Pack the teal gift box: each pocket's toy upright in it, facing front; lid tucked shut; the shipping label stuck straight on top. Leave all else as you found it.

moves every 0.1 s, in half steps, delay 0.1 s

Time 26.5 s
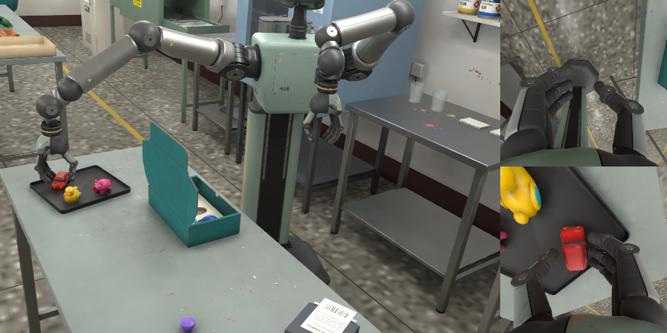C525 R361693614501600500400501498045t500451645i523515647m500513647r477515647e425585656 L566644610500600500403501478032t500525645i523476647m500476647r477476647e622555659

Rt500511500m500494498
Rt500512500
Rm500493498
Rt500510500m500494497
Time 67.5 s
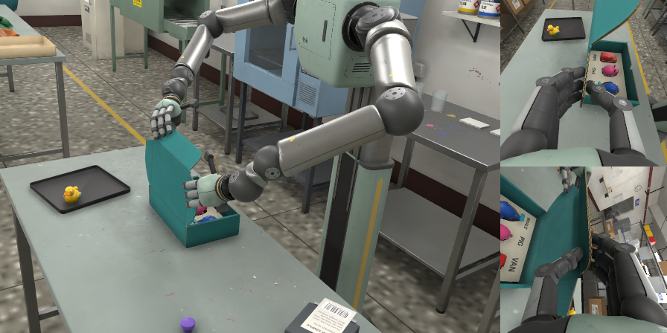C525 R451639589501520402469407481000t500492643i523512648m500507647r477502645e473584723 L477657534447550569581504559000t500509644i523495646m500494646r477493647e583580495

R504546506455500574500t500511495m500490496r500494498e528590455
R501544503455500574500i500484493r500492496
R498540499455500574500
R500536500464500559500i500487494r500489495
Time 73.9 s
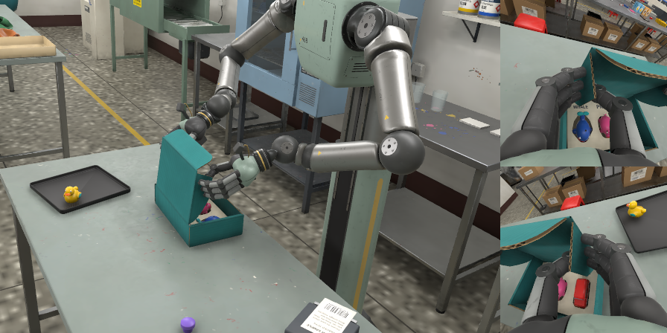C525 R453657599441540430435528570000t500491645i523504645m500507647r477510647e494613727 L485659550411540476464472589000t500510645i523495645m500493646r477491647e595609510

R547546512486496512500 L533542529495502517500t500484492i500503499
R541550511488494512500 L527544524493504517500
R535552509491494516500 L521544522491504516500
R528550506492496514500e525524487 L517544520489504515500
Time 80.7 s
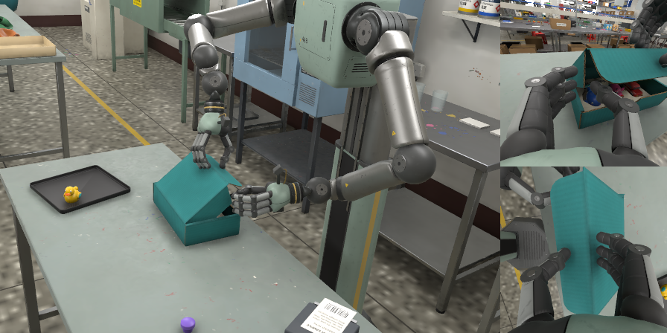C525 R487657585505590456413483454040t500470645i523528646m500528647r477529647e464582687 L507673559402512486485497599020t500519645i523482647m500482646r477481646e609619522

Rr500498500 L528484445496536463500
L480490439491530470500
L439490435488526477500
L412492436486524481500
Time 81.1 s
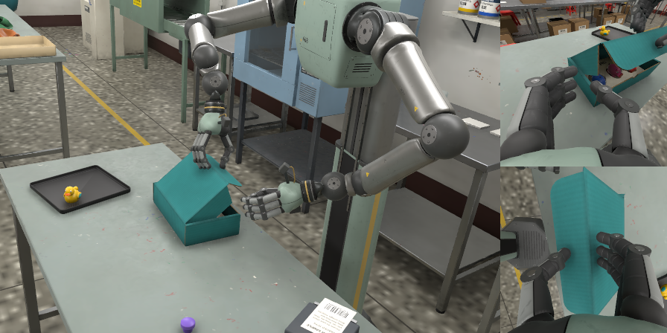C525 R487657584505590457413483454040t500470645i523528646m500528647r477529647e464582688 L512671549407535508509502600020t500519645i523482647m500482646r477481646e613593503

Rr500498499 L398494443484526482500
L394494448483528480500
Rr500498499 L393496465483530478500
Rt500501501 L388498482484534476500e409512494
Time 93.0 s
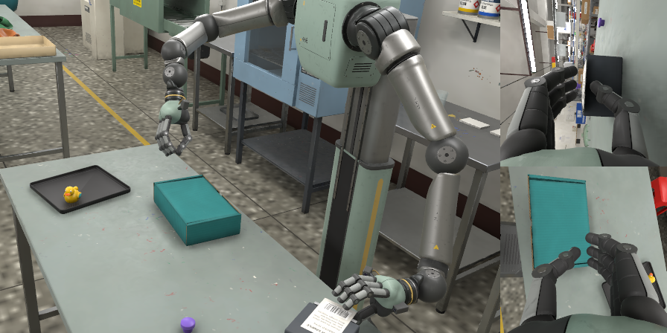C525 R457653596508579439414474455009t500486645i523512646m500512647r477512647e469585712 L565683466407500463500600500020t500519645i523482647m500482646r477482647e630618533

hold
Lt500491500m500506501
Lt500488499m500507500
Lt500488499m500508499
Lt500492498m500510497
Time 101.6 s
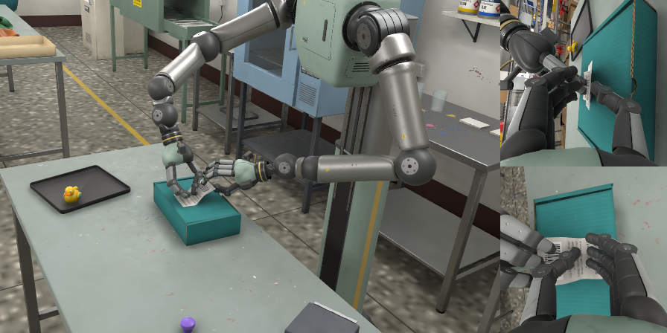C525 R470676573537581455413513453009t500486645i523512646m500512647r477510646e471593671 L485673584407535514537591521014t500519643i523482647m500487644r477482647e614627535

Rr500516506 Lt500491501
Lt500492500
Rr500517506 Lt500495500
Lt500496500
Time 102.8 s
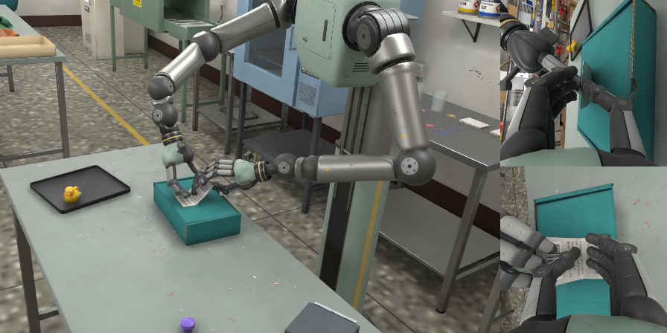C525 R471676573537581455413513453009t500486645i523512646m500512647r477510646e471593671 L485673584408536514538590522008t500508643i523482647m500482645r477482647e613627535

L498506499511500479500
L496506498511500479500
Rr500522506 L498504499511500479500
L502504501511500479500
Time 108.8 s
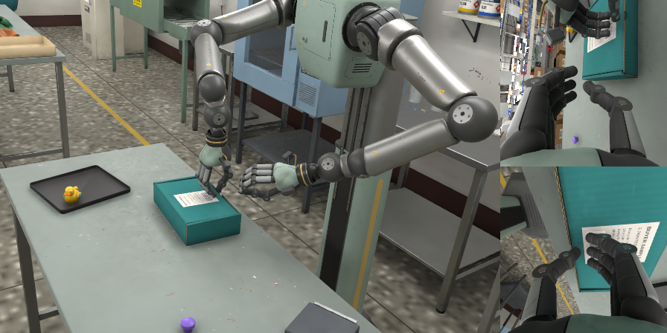C525 R489679584501600501412502453008t500487645i523512647m500512647r477512647e473581650 L512661552412543518547585525010t500508644i523482647m500480646r477482647e626584505

R501510503
R503508503
hold
Rm500502501
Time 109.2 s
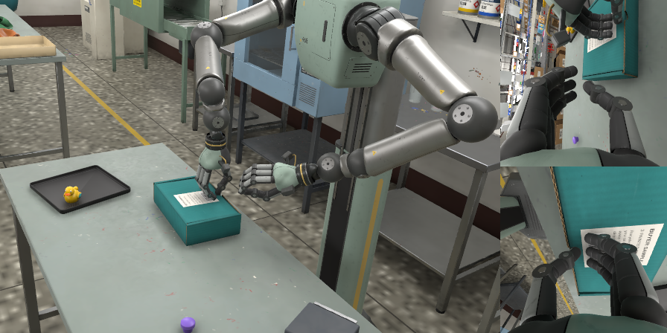C525 R488680584501600501412501453007t500487645i523511646m500511646r477511646e474582650 L512661552412543518547585525010t500508644i523482647m500480646r477482647e626584505

R503502503t500498500i500504501m500504501r500504501 Lt500509501i500502500m500504500r500502499
R503476503t500494500i500509502m500509502r500508501 Lt500513501i500499500m500501500r500498499
R498448506498500499500t500491500i500514501m500513501r500513501 Lt500515501i500495500m500497500r500495500
R474434526482498497500t500489500i500512500m500512500r500512500 Lt500515501i500491500m500492500r500491500
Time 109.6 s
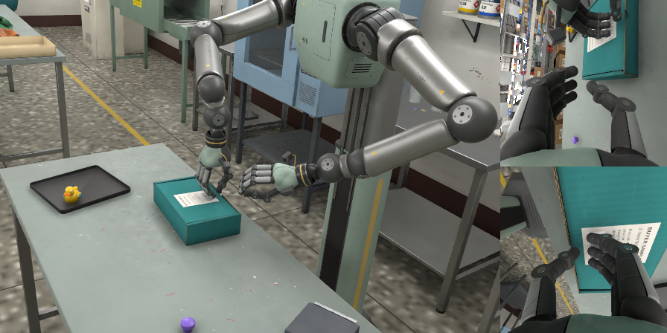C525 R489677584502600501412502453014t500484645i523515647m500516647r477515647e473581650 L512661552412544518547585525016t500516644i523482647m500482646r477482646e626585505

R448432550465498491500t500488500i500511500m500510500r500511500 Lt500514500i500489500m500489500r500489500
R436436564455498489500t500487500i500510500m500510500r500510500e452482684 Lt500513500i500488500m500488500r500488500
R430436566450498489500t500487500i500510500m500511500r500511500e475484691 Lt500513500i500488500m500488500r500488500
R434438563452498490500t500487500i500511500m500512500r500511500 Lt500513500i500488500m500488500r500488500
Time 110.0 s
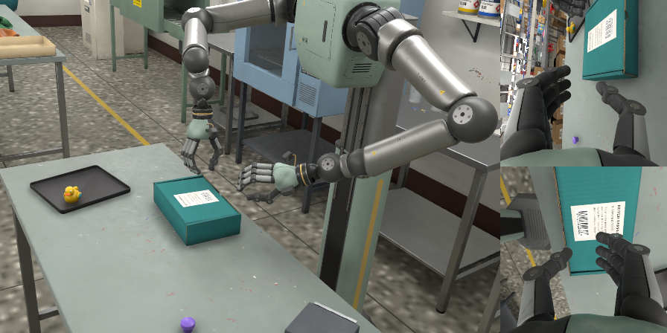C525 R477662593507596474413494452040t500471645i523529647m500528647r477529647e463576678 L512661552412544519547585525043t500531645i523470647m500470647r477470647e626584505

R439442556456498490500t500487500i500512500m500512500r500512500 Lt500512500i500489500m500488500r500488500
R462464534472498494500t500489500i500510500m500509500r500510500 Lt500509500
R488488512 Lm500495500r500495500
hold
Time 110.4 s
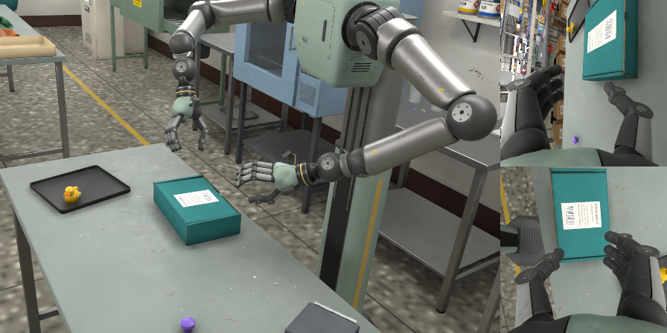C525 R467652603513586450413486453065t500458645i523541647m500541647r477541647e465574711 L512661553412544518547585525067t500543645i523459647m500458647r477458647e626584505

R501500498500500500500
hold
hold
hold
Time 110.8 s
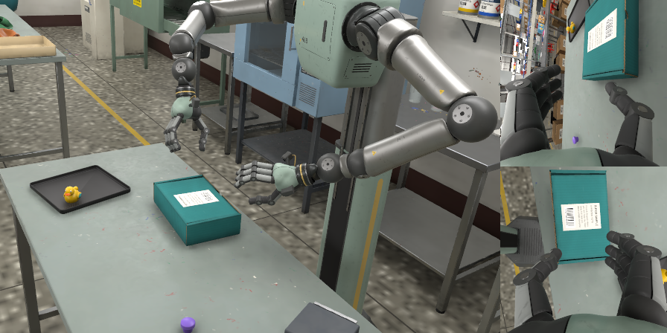C525 R467652602513586450413486453069t500455645i523543647m500542647r477543647e465575711 L512661552412544518547585525069t500544645i523458647m500457647r477457647e626584505

R502500505 L503498503
L505496504
hold
hold
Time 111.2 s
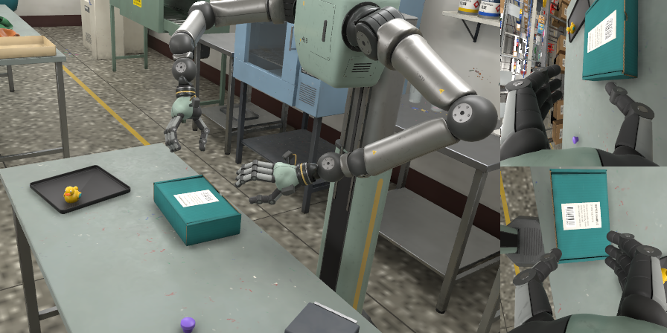C525 R467653602513586450413486453069t500455645i523543647m500542647r477543647e466575711 L512660553412544518547585525069t500544645i523458647m500457647r477457647e626584505

R501498503
hold
hold
hold
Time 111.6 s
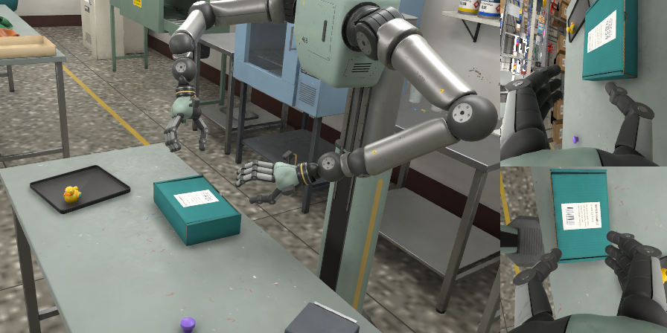C525 R467653603513586450413486453069t500455645i523543647m500542647r477543647e465575711 L512660553412544518547585525069t500544645i523458647m500457647r477457647e626584505

hold
hold
hold
hold
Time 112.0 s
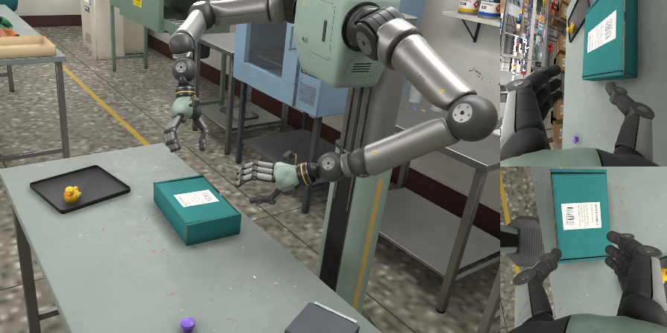C525 R467653602513586450413486453069t500455645i523543647m500542647r477543647e465575711 L512660553412544518547585525069t500544645i523458647m500457647r477457647e626584505

done
